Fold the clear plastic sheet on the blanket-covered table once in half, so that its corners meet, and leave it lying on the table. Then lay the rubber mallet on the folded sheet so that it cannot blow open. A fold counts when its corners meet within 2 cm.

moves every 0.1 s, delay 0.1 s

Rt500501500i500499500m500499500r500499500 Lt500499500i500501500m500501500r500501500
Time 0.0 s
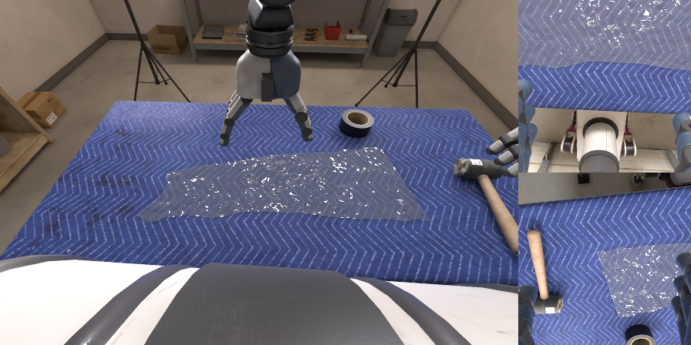C552 R616562305500600500400500507126t500425645i523574647m500574647r477574647e549469278 L508568327500600500600500493126t500576645i523426647m500426647r477426647e435488305

R499505505t500509500i500491500m500491500r500491500 L494502502500498500500t500491500i500509500m500509500r500509500
R498513512500499500500t500512500i500488500m500488500r500488500 L484506505500495500500t500488500i500512500m500512500r500512500
R498522521500498500500t500511500i500489500m500489500r500489500 L474510509500491500500t500489500i500511500m500511500r500511500
R497529528500497500500t500508499i500490499m500490499r500490499 L465513512500488500500t500491500i500504500m500504500r500504500
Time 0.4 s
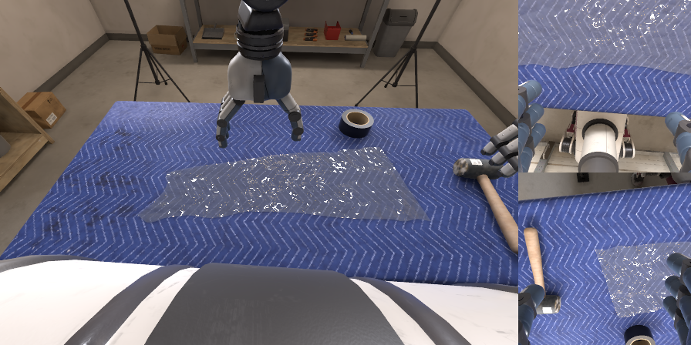C552 R616565308500600500400500506112t500434646i523564647m500564647r477564647e550471280 L503569329500600500600500498112t500567645i523436647m500436647r477436647e432488305

R497534533500497500500t500507499i500489499m500489499r500489499 L459515514500486500500i500504500m500504500r500504500
R496537536501496500500t500506500i500489500m500489500r500489500 L455517514500485500500t500502500i500501500m500501500r500501500
R496538537501496500500t500507500i500490500m500490500r500490500 L453518515500484501500t500494502i500507501m500507501r500507501
R496539537501497500500t500507500i500494500m500494500r500494500e512525523 L453518515500484501500t500499499i500502500m500502500r500502500
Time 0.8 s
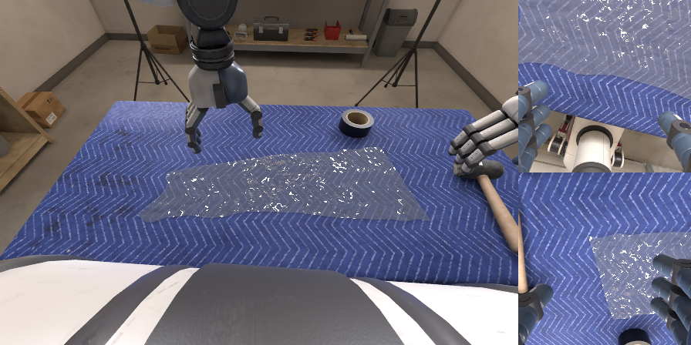C552 R615580323500600499400500501092t500441645i523551647m500551647r477551647e554479290 L486576335500600500598500519104t500562646i523440647m500440647r477440647e419491303

R496539538501497500500t500508500i500496500m500496500r500496500 L453518515500484500500t500494500i500503500m500503500r500503500
R496539538501496499500t500507500i500499500m500499500r500499500 L453517515500484500500t500486500i500507500m500507500r500507500
R496540537501496499500t500504500i500495500m500495500r500495500 L453517516500484501500t500499500i500501500m500501500r500501500
R496540537501496500500i500499500m500499500r500499500 L453518516500484501500t500504499i500498500m500498500r500498500
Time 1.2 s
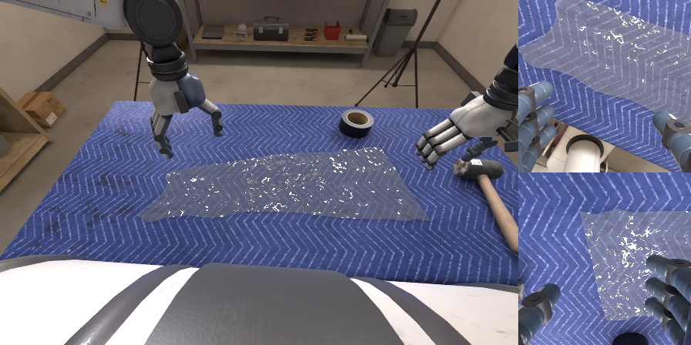C552 R613597338500600499400500496080t500449645i523546647m500546647r477546647e558492300 L466584341501600500591499542089t500554646i523446647m500446647r477446647e406495300

R496542535501496500500i500499500m500499500r500499500 L453518515500484501500
R497544531501496500500t500511499i500496500m500496500r500496500 L453517515500484501500i500497499m500497499r500497499
R498544524501497500500t500503500i500501500m500501500r500501500e513536513 L453517515500484501500t500502499
R499542516501497500500e513532510 L453518516500484500500
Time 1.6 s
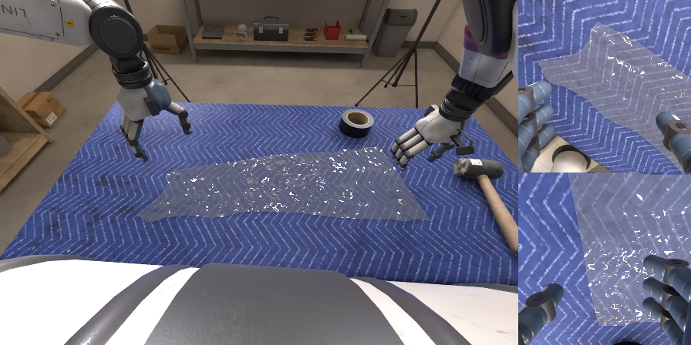C552 R611615352500600499401499490072t500453645i523543647m500543647r477543647e562509309 L445591348500600500578500562099t500559645i523443647m500443647r477443647e396501296

R499535509t500498500 L456517515500485500500
R500527504502498499500 L461515513500487501500
R500517501 L468511510501490501500
R500508500 L476508508501492501500
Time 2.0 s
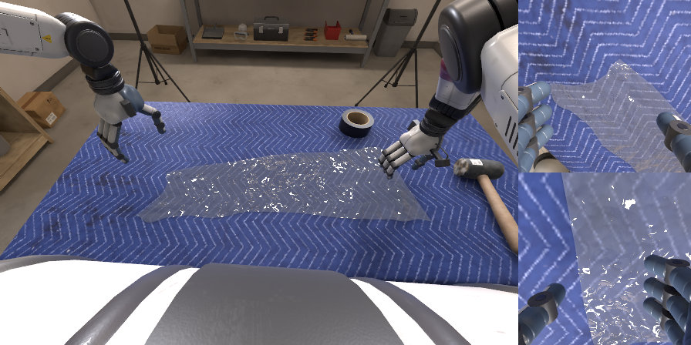C552 R611629355500600500401500487075t500453645i523545647m500545647r477545647e566520312 L428598354500600499563500577099t500560645i523442646m500442646r477442646e389507294

R500501500500500500500 L485506505500495501500
hold
hold
hold
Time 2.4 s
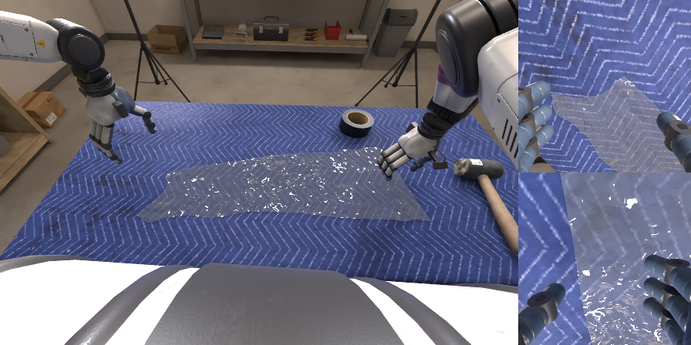C552 R611630355500600500401500487075t500453645i523545647m500545647r477545647e566522312 L422600356500600499559501581099t500560645i523442646m500442646r477442646e387509293

hold
R500501500
R501504500
R501505500
R501506500
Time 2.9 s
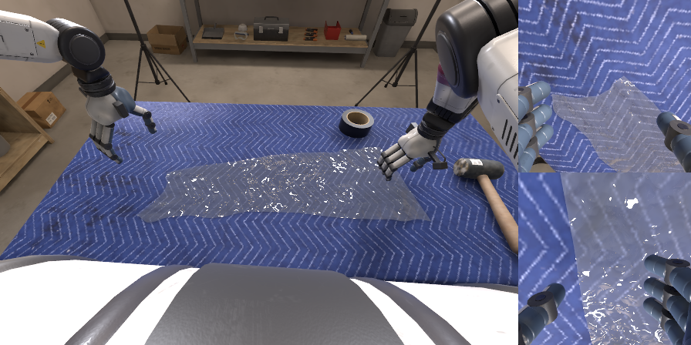C552 R611630355500600500401500487075t500453645i523545647m500545647r477545647e567522312 L422600356500600500559501581099t500560645i523442646m500442646r477442646e387509293

R501506500
R500506500
R500505500
R500506500
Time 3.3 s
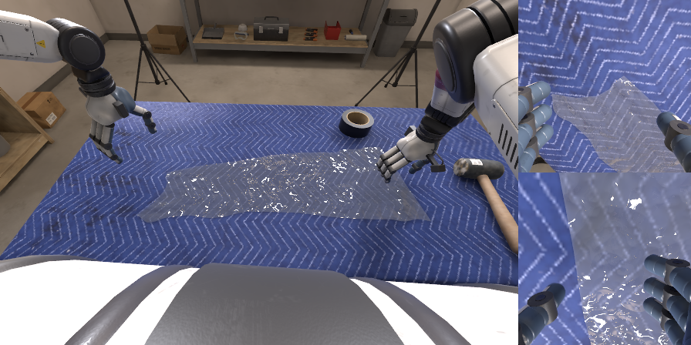C552 R612633355500600500401500487075t500453645i523545647m500545647r477545647e567524312 L422600356500600500559501581099t500560645i523442646m500442646r477442646e387509293

R500506500
R500506500
R500506500
R500506500
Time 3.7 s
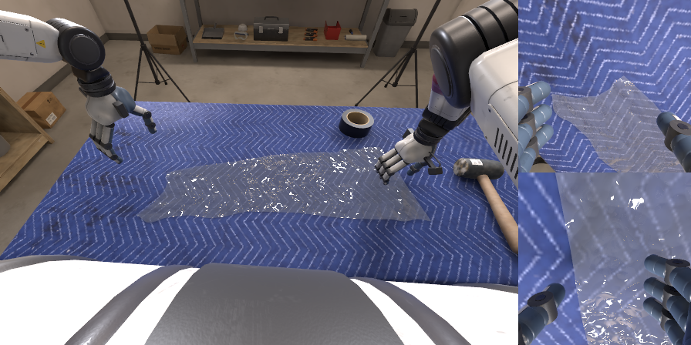C552 R612635355500600500401500487075t500453645i523545647m500545647r477545647e568526313 L422600356500600500559501581099t500560645i523442646m500442646r477442646e387509293

R500505500
R500505500
R500506500
R500506500
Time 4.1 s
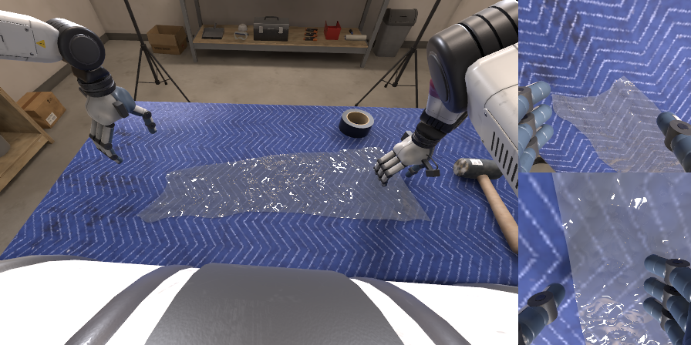C552 R612637355500600500401500487075t500453645i523545647m500545647r477545647e568528313 L422600356500600500559501581099t500560645i523442646m500442646r477442646e387509293

R500506500
R500506500
R500500500
hold
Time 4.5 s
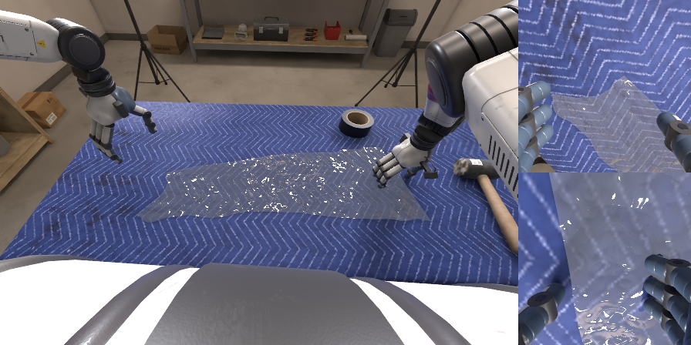C552 R612639356500600500401500487075t500453645i523545646m500545646r477545646e569529313 L422600356500600500559500581099t500560645i523442646m500442646r477442646e387509293

hold
hold
hold
hold
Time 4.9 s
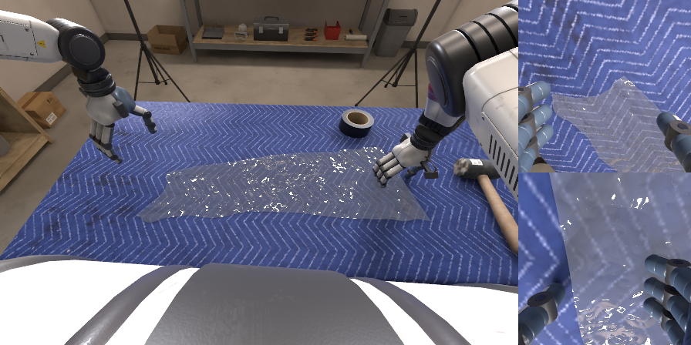C552 R612639355500600500401500487075t500453645i523545646m500545646r477545646e568529313 L422600356500600500559501581099t500560645i523442646m500442646r477442646e387509293

R500502501 L500500500500494500500
R500504501t500503500i500497500m500497500r500497500 L500500500500488500500
Rt500506500 L500500500500486500500
Rt500512499i500494500m500494500r500494500 L500500501500486500500
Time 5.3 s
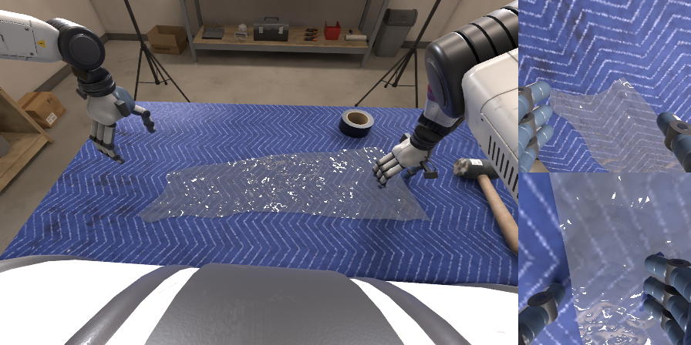C552 R612639356500600500401500487074t500453645i523545646m500545646r477545646e569530313 L422600356500600500549500587099t500560645i523442646m500442646r477442646e387508293

Rt500517498i500491500m500491500r500491500 L500500501500486500500
Rt500516498i500490500m500490500r500490500 L500500501500486500500
Rt500514498i500489500m500489500r500489500 L501500500500486500500
Rt500511498i500488499m500488499r500488499 L501500500500487500500
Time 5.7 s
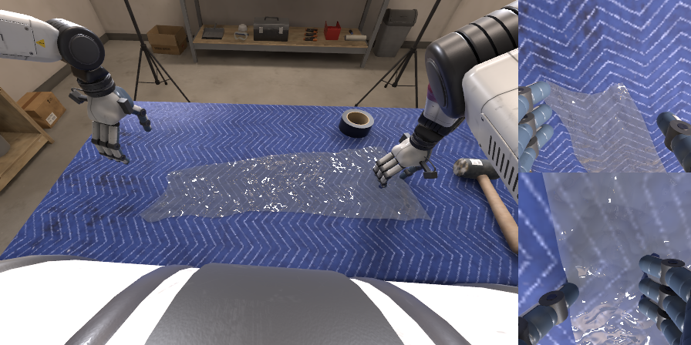C552 R611639356499600500401499487054t500468644i523539646m500539646r477539646e569530313 L422600356500600500530500595099t500560645i523442646m500442646r477442646e388507293

Rt500507499 L501500501500492501500
Rt500502501i500492500m500492500
Rt500496502i500496501m500496501r500497501 L500500500500500500500
Rt500493502i500499501m500499501r500499501 L500500500
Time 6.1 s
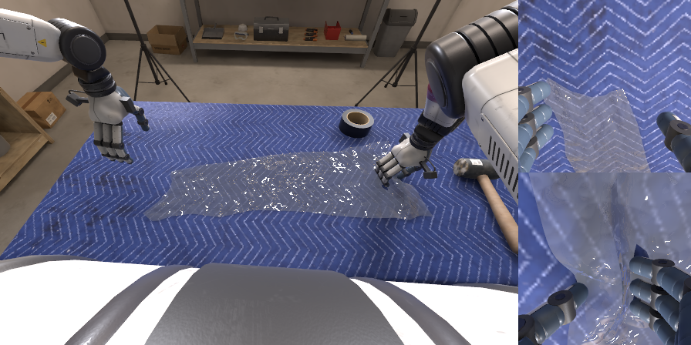C552 R611639356499600500401499487039t500475643i523531646m500531646r477531646e569530313 L422600356499600500521500598099t500560645i523442646m500442646r477442646e389507294

Rr500500501
Rt500494501i500501500m500501500r500501500
Rr500501500
Rt500500501i500497500m500497500r500498500
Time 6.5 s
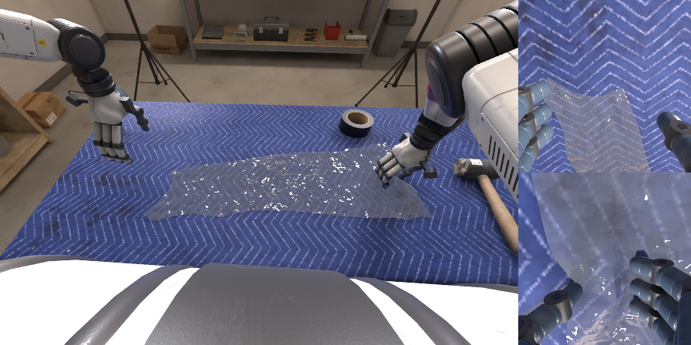C552 R611639356499600500401499487045t500469645i523532647m500532647r477531646e569529313 L422600356500600500521500598099t500560645i523442646m500442646r477442646e388507294

Rt500505500i500497500m500497500
Rt500510498i500494499m500494499r500495499
Rt500515496i500492499m500492499r500492499
Rt500514496i500491499m500491499r500491499
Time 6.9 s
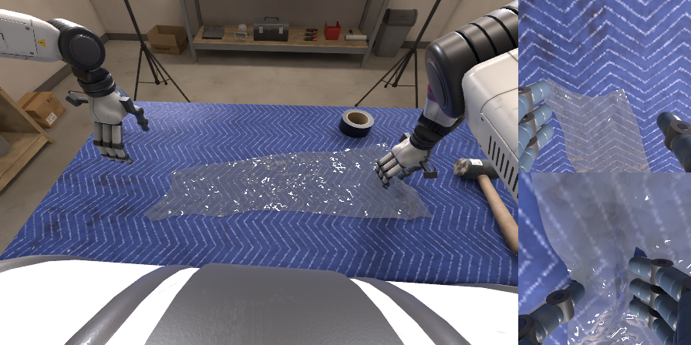C552 R611639356499600500401499487039t500474644i523530646m500531646r477530646e569529313 L422600356500600500521500598099t500560645i523442646m500442646r477442646e388507294

Rt500511497i500491499m500491499r500492499
Rt500507498i500492499m500492499r500492499
Rt500506499i500493499m500492499r500493499
Rt500506499i500494499m500493499r500494499
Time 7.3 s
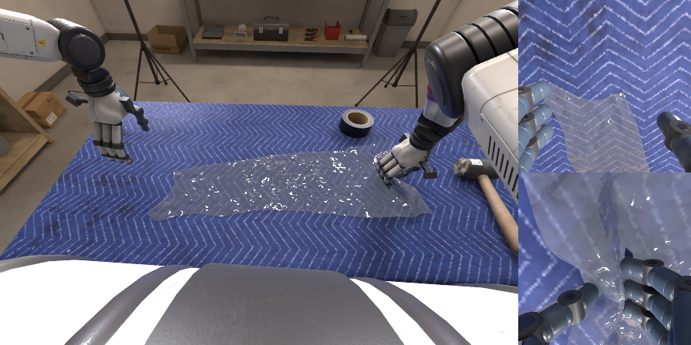C552 R611639356500600500401500487019t500486641i523522645m500523645r477522645e569530313 L422600356500600500521500598099t500560645i523442646m500442646r477442646e388507293

Rt500505499i500494499m500494499r500494499
Rt500505499i500495499m500494499r500495499
Ri500495500r500495500
Rt500503500i500496500m500496500r500496500
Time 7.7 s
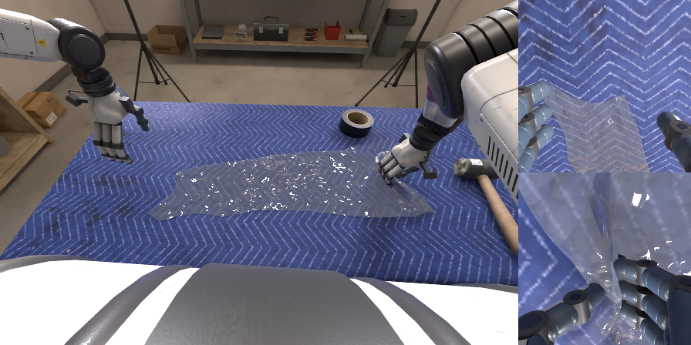C552 R611640356500600500401500487008t500491640i523516644m500517644r477516644e569530313 L422600356500600500521500598099t500560645i523442646m500442646r477442646e388507293

Rt500503500i500496500m500496500r500496500
R501501500t500503500i500496500m500496500r500496500
R501498500t500504500i500496500m500496500r500496500
R502494499i500496500m500496500r500496500
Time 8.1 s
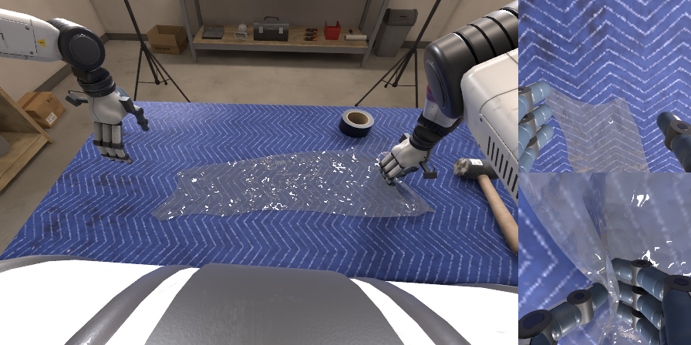C552 R611640356500600500401500487001t500494640i523512644m500513644r477512644e568530313 L422600356500600500521500598099t500560645i523442646m500442646r477442646e388507293

R502488499t500504499m500496499r500496499
R503482500t500504499i500496499m500495499r500496499
R505475500t500505498
R509468500m500494499
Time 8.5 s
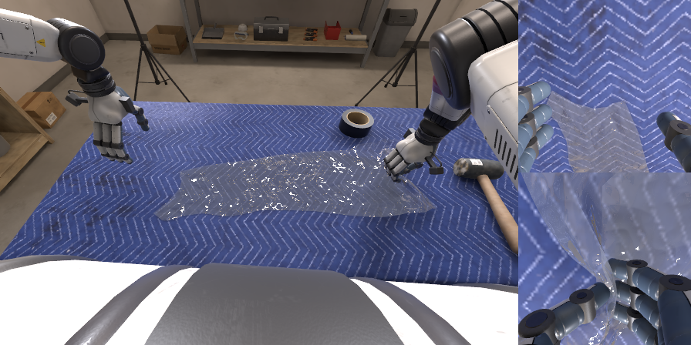C552 R613634356500600500401500487000t500496640i523509644m500512645r477508644e568526313 L422600356500600500521500598099t500560645i523442646m500442646r477442646e388507293

R517461500i500498500r500498500
R527458501t500505498i500498500
R536461501m500493498r500498500
R541465502i500498500e529489494
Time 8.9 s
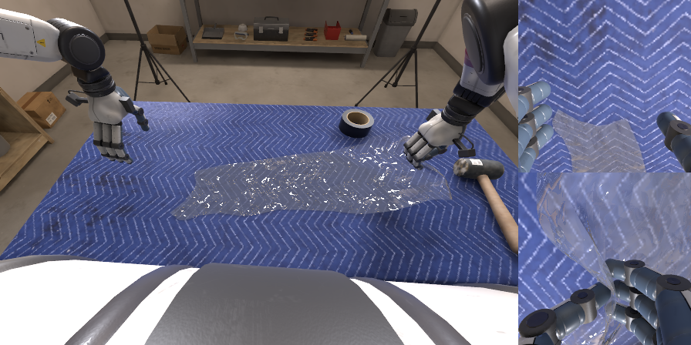C552 R621617356500600500401500487000t500496640i523507644m500512646r477507644e570517311 L422600356500600500521500598099t500560645i523442646m500442646r477442646e388507293

R541465501t500505498m500492497
R537461501t500506498i500498499r500498499
R528461500r500498500
R519463500
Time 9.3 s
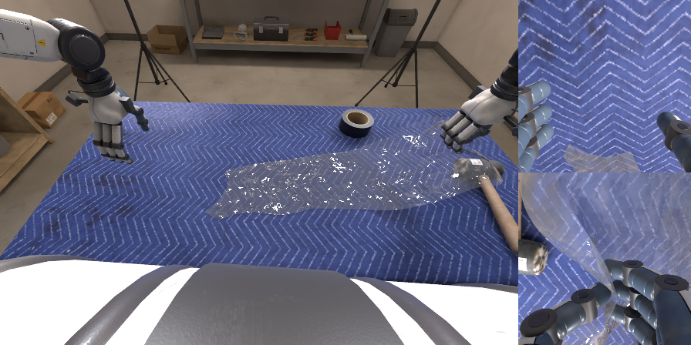C552 R638601356500600500401500487000t500497641i523506644m500513646r477506644e581513308 L422600356500600500521500598099t500560645i523442646m500442646r477442646e388507293

R512470500i500499500m500491497 L500500500
R508477499t500506497i500499500
R504488500m500490497r500499499
R501496500i500499500
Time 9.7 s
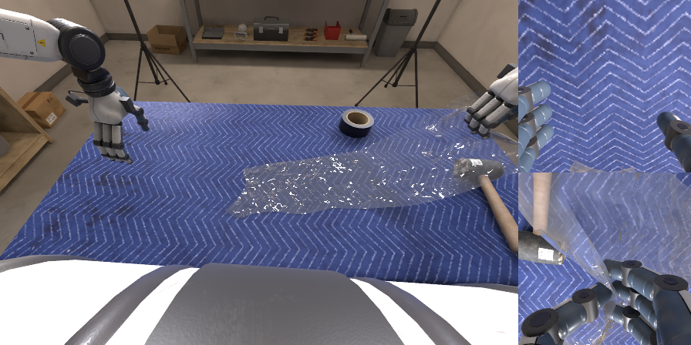C552 R643589356500600500401500487000t500497641i523505644m500513647r477504644e585508306 L422600356500600500521500598099t500560645i523442646m500442646r477442646e388507293

Ri500499500
Rr500499500
hold
hold
